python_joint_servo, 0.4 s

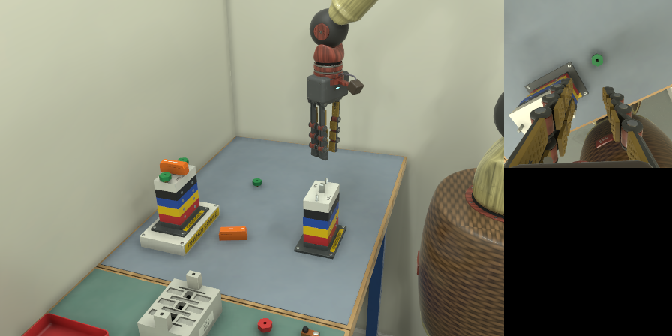R joints 13 -8 33 113 0 43 17, 433 -91 198, 0 0 -100, -51 -86 0, 36. Torso joints 273. Camera 244 1006 705, 29 -84 -45, -95 -30 -5
arm.servo_j([0.229, -0.146, 0.573, 1.967, 0.008, 0.743, 0.296])
arm.gripper.move(0.036)
torso.move(0.273)

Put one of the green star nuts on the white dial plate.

arm.servo_j([0.275, -0.043, 0.657, 1.939, -0.004, 0.587, -0.505])
